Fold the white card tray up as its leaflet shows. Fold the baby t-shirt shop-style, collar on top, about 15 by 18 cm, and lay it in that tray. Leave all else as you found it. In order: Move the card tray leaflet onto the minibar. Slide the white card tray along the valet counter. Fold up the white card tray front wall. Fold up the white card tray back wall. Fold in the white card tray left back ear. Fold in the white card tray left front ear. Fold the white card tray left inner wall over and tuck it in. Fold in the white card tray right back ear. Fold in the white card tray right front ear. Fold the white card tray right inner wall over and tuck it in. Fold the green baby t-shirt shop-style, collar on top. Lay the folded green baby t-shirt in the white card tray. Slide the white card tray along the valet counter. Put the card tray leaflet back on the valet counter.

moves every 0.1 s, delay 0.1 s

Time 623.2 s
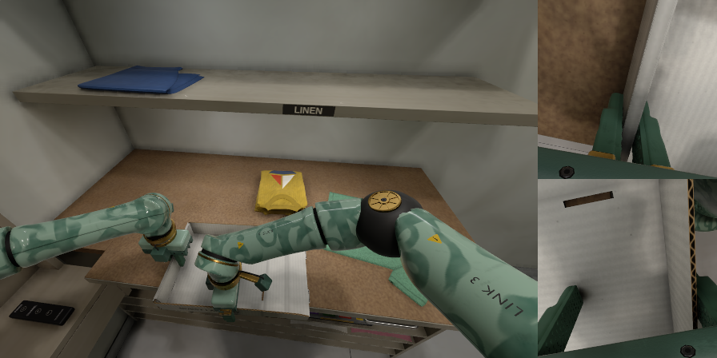C540 R476645299500600503499503400087e542560293 L435644321502600500600498494010e382570276 E506540

L499501500500500503500
L499501500500500503500
hold
hold
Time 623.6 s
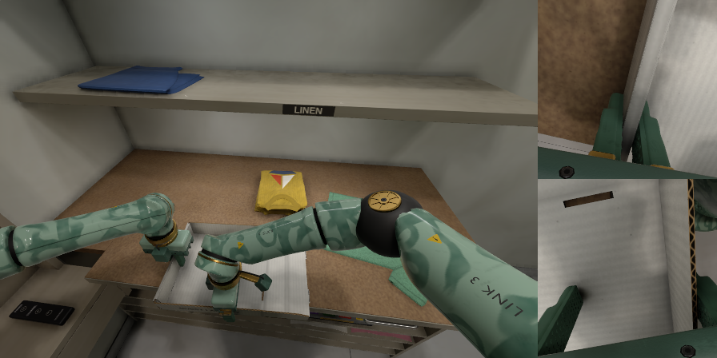C540 R476645299500600503499503400087e542560293 L435644321500600500600500494010e382570276 E506540

L499501500500500502504
L500502500
L500503500
L500504500
L500505500500500501500
L500507500
L500508500
L500509500500500500500
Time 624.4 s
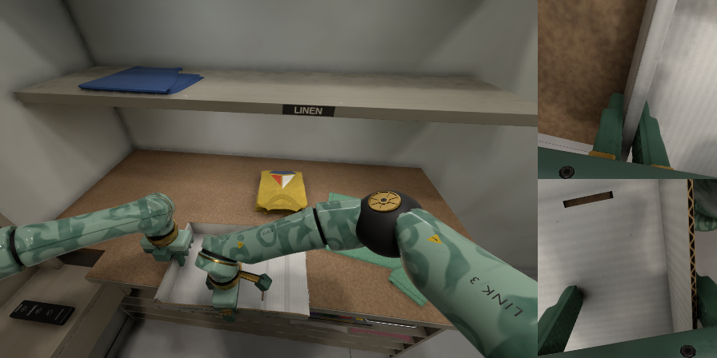C540 R476646299500600503499503400088e542560293 L435644321500600500600500494010e382570277 E506540

L500510500
L500511500
hold
L500510500
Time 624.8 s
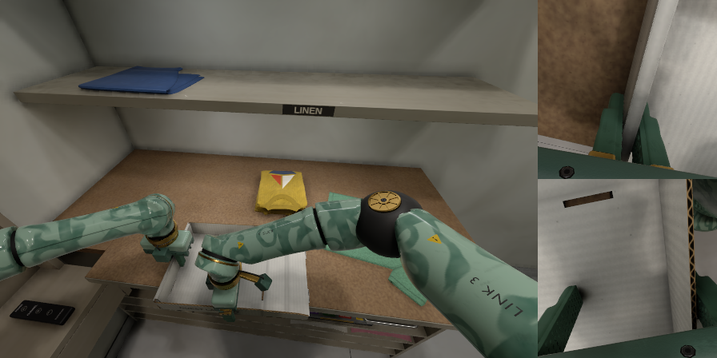C540 R476646299500600503499503400088e541560293 L435645321500600501600500494010e382571277 E506540

hold
hold
hold
L500504499499500500490
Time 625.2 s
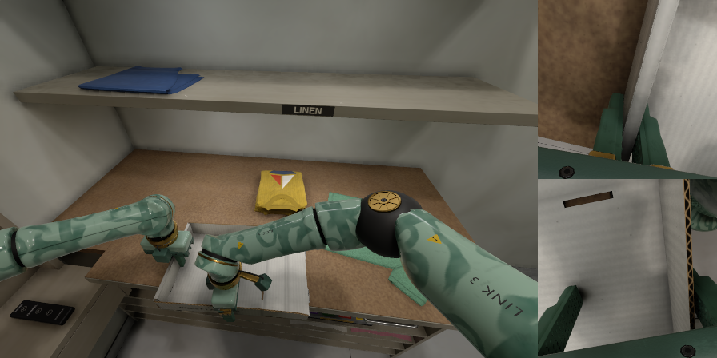C540 R476645299500600503499503400088e541560293 L435645321500600501600500494009e382571277 E506540

L500501499499500500511
L501500499
L501498500
L501496500
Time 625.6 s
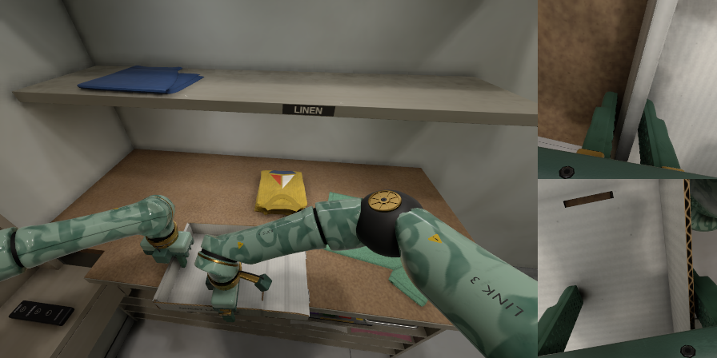C540 R476645299500600503499503400087e542560293 L435645321500600500600500494020e382570276 E506540

L501494500500500500506
L501489500
L502486500
L501490501
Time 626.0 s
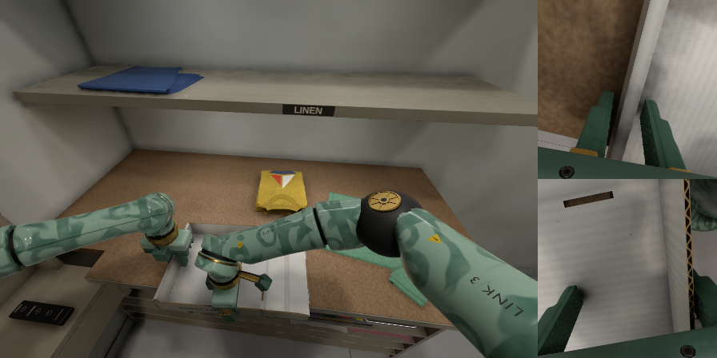C540 R476645299500600503499503400087e542560293 L436642321500600500600500494026e382569277 E506540

hold
hold
hold
L500499500
L500497500
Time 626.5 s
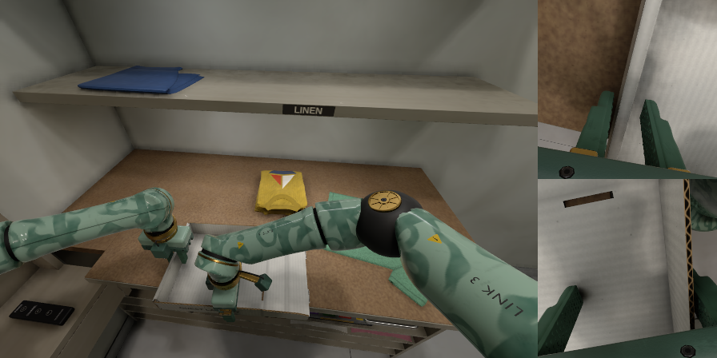C540 R476645299500600503499503400087e542560293 L436640321500600500600500494026e382568277 E506540

L500493500
R500505497497500500512 L500491500
R500503496 L500489500
R501500496498499500512 L501488500500500499503
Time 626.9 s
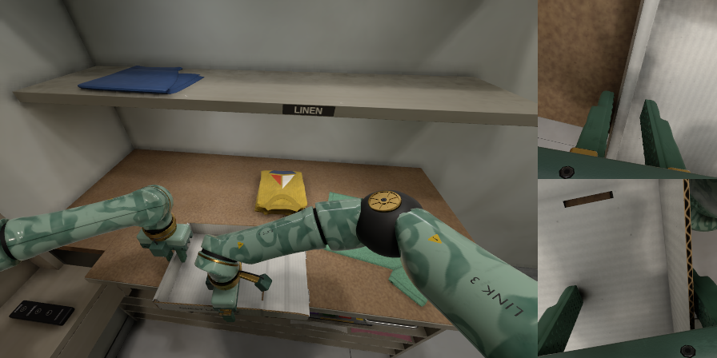C540 R476645298500600502499502400099e542560293 L436637321500600500600500494026e381567277 E506540

R504491495 L502489500
R506482496498500500500 L503490500500500500500
R508475497 L505492499
R510472498 L507496499
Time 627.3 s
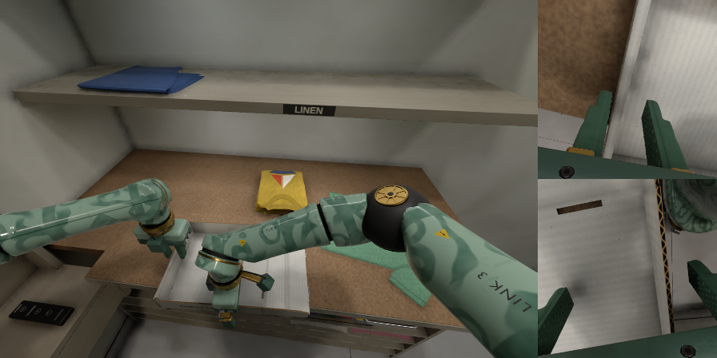C540 R477640297500600501499501400106e545555294 L437632321500600500600500494029e381565277 E506540

R512473501 L508500499
R513477503499500500495 L508502499
R516482508 L505503499
R520488513 L501504500
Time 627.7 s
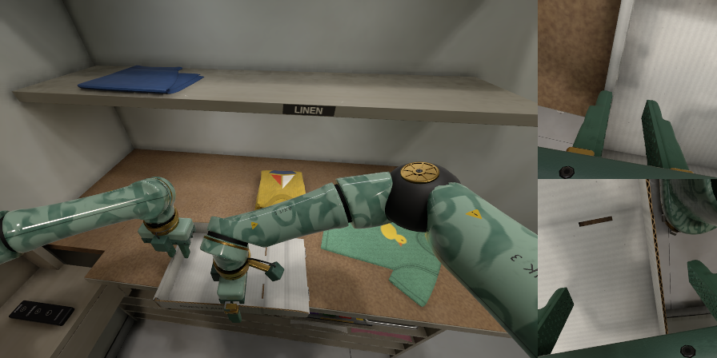C540 R483629298500600500499500400100e552548296 L440632320500600500600500494029e383566279 E506540

R522494517500500500495 L500504500
R523497520 L500505500
R523499521500500500495 L500507500
R522499521 L500508499
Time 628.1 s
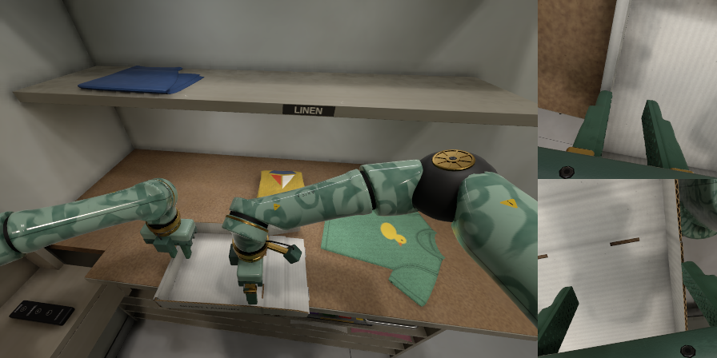C540 R492627306499600500500500400090e561545297 L440633321500600500600500494029e383566279 E506540

R520499523500500499495
R517499523
R510500515500500500495
R503500506
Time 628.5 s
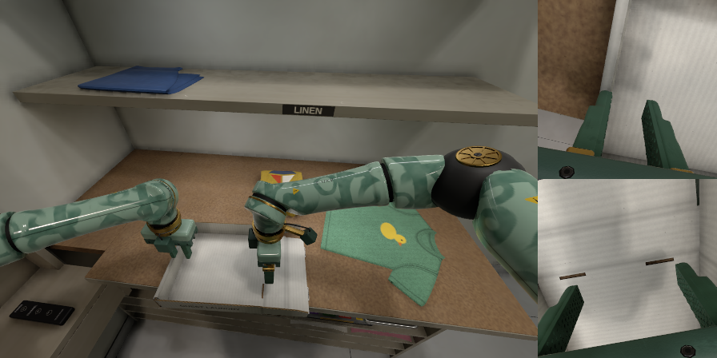C540 R500627315500600500499500400080e565544297 L440633321499600500600501494029e383566279 E506540

R500500501500500500495
hold
R499500500500500500495
hold
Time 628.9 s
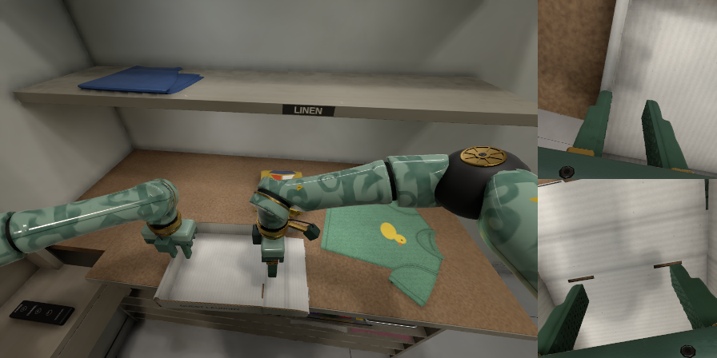C540 R500627315500600500500500400070e566545297 L440633321499600500600501494029e383566280 E506540

R499500501500500500495
R498501501
R498501501500500500495
R499500501
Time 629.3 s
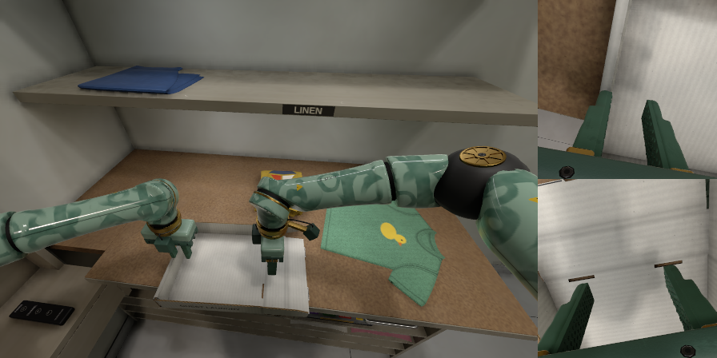C540 R500627316500600500499500400060e565545297 L440633321499600500600501494029e383566280 E506540

R500500501500500500495
hold
R502500505500500500495 L500505499
R507500515 L500501499
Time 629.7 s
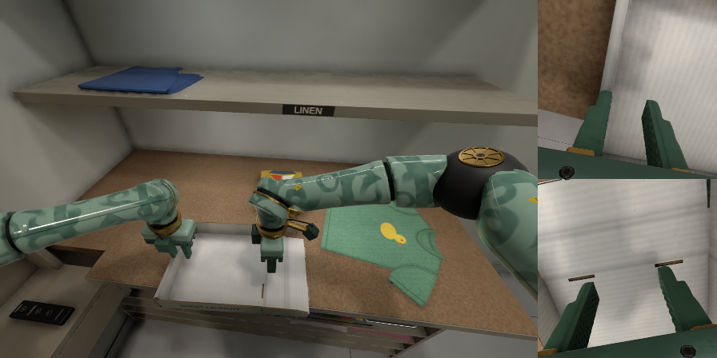C540 R500627316499600500500500400050e565545297 L440633321499600500600501494029e383566280 E506540

R511499524500500500495 L500498499
R514499528 L500496499
R514499528500500500495 L500495499500500500529
R513500528 L501495500
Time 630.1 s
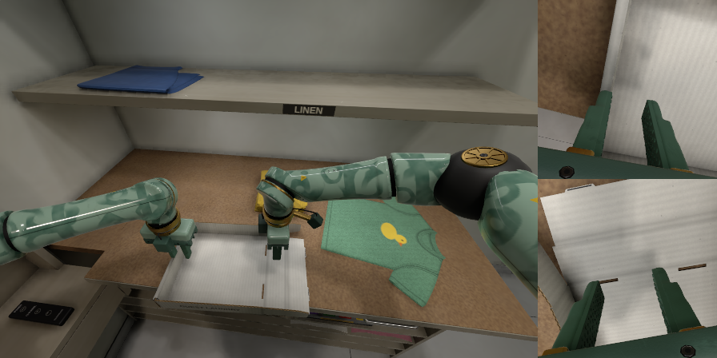C540 R505627326499600500500500400040e566545296 L440632320500600500600500494029e383565279 E506540

R512500529500500500495 L503498501500500500540
R510501529 L505504501500500500529
R508502529501500500495 L508509501500500500532
R505502530 L510513501
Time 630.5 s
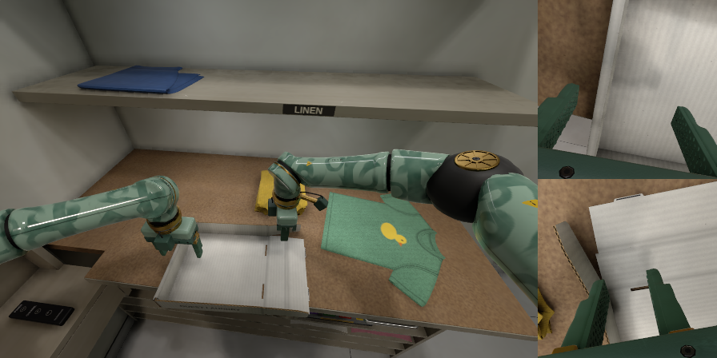C540 R510627338499600499499499400030e563547296 L442633321500600500600500494101e384567280 E506540

R504503529501500499495 L509515501500500500505
R503506527 L507517500
R502511521500500500495 L504518500
R501517513 L502517500
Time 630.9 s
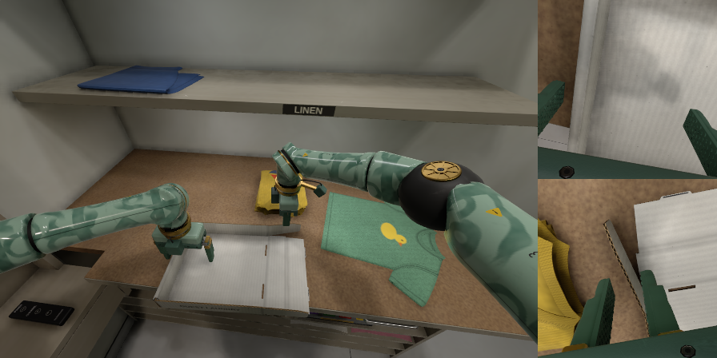C540 R511629350500600500499500400020e552553295 L445640321500600499600500494110e388571282 E506540

R501523506501500500495 L501515499
R500525502 L500510500
R499522499501500500495 L500507500
R499525498 L500507500
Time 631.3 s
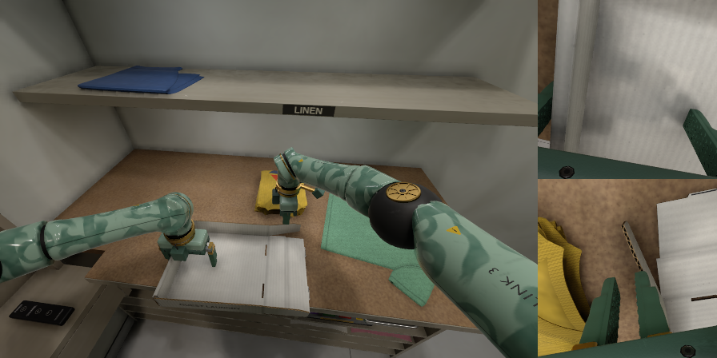C540 R511636354499600500499500400011e545560294 L446645322500600500600500494110e389573282 E506540

R499519501500500499497 L500506502500500500500
L500504500
R500502499501500500497 L500505500
hold
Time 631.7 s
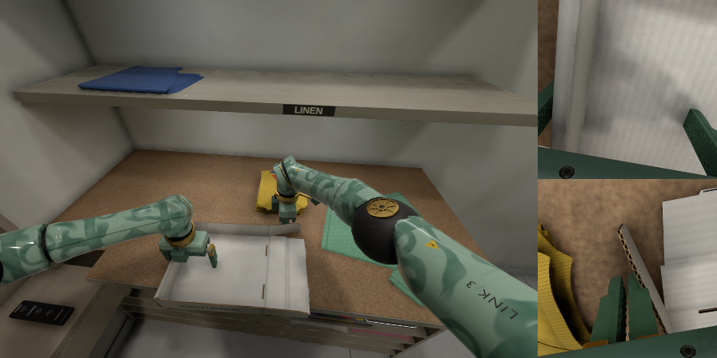C540 R511641353500600500499500400000e543563292 L446646322501600500600499494109e389574281 E506540

hold
R501502500
R503501499
R505501497
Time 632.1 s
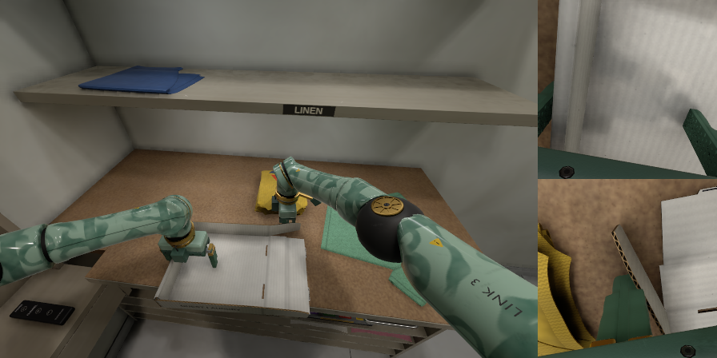C540 R511641353499600500499500400000e545562293 L446647322502600500600498494109e389574281 E506540

R506502493
R507502487
R506502483
R505503480
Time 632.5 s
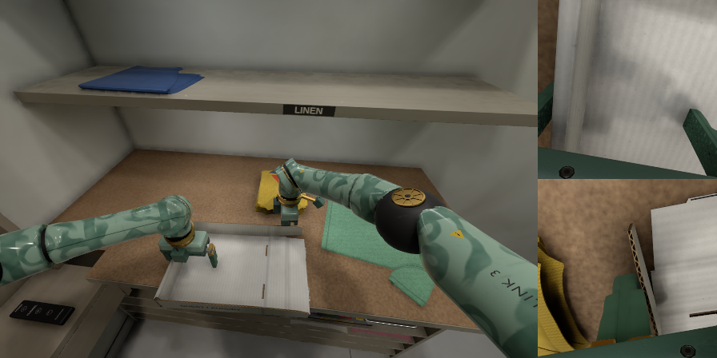C540 R513641349499600500499500400000e555558295 L446647322502600500600498494109e389574281 E506540

R501503479
R499503479
R496503480
R493503481
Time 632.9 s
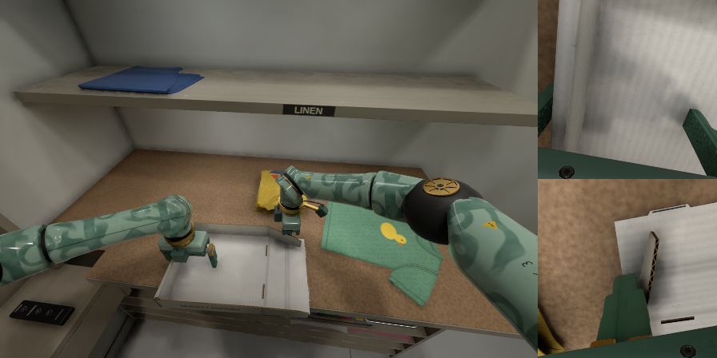C540 R512641341499600501499501400000e562556296 L446647322502600500600498494109e388574281 E506540

R490502482
R488502483
R485502485499500502500
R484502487499500504500
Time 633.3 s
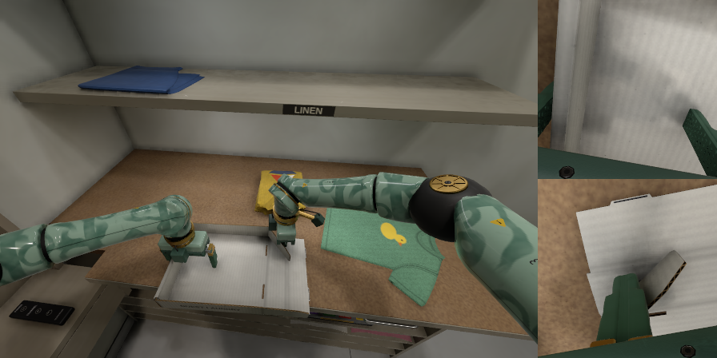C540 R508641334499600501499501400000e562555296 L446647322502600500600498494109e388574281 E506540

R482501490500500505500
R481501493500500506500
R480501496500500507500
R480500500500500507500
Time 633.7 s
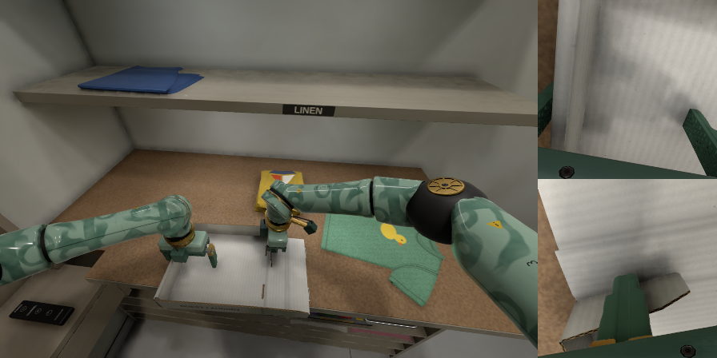C540 R500642330491600501499500400000e561558295 L446647322502600500600498494109e388574281 E506540

R480499503500500506500
R481500505501500506500
R483500506501500506500
R486500508501500505500
